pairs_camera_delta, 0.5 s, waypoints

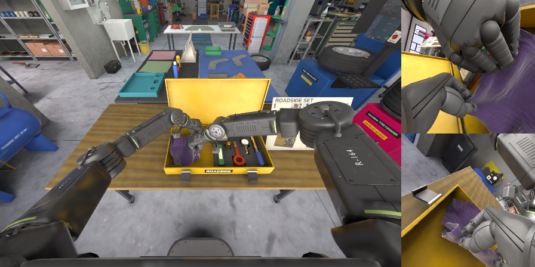R -23 81 656, 1 57 82, -100 -6 6, 0, tips 13 27 105, 18 39 104, 2 40 106, -11 39 102, -23 40 92. L -23 -2 732, -3 39 92, -100 5 -5, 1, tips 13 -28 105, 19 -41 105, 5 -42 107, -11 -38 102, -24 -40 92. Base. Head 0 48. Camera 1420, 0 -67 -74

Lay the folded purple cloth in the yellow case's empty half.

R: position x=+48 y=+30 z=+32 rotation rx=+0.0 ry=+0.1 rz=-0.1 grip=-1 thumb thumb_x=+2 thumb_y=+21 thumb_z=-7 index index_x=-2 index_y=-9 index_z=-4 middle middle_x=+2 middle_y=-6 middle_z=-4 ring ring_x=+0 ring_y=+0 ring_z=+0 little little_x=+0 little_y=+0 little_z=+0 | L: position x=+47 y=+30 z=+33 rotation rx=+0.5 ry=+0.0 rz=+0.0 grip=-1 thumb thumb_x=+1 thumb_y=-22 thumb_z=-9 index index_x=-2 index_y=+11 index_z=-5 middle middle_x=+0 middle_y=+8 middle_z=-4 ring ring_x=+0 ring_y=-1 ring_z=+0 little little_x=+0 little_y=+0 little_z=+0 | base forward=+0 left=+0 turn_left=+0.0
